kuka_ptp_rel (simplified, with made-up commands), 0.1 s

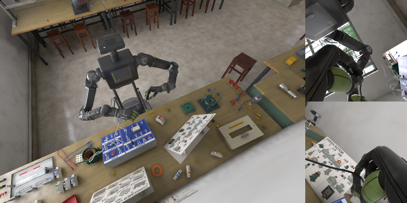R joints 51 36 -34 115 67 -50 2, 507 -29 1111, 37 54 -76, 44 62 65, 0, tips 16 41 107, 20 50 108, 7 45 63, -10 43 56, -22 42 51. L joints 23 59 -20 119 137 -66 -149, 362 119 1050, 48 -85 -20, 87 49 1, 0, tips 16 -41 124, 21 -53 125, 4 -58 126, -12 -52 122, -27 -53 109. Torso joints 412. Base. Camera 942 -69 2018, -48 18 -86, 43 90 -4

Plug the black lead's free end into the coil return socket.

R: PTP_REL {A1 0.35, A2 -0.16, A3 0.01, A4 0.36, A5 -0.34, A6 -0.43, A7 0.73}
L: PTP_REL {A1 1.06, A2 -0.69, A3 -0.74, A4 -0.26, A5 -0.58, A6 0.12, A7 0.67}
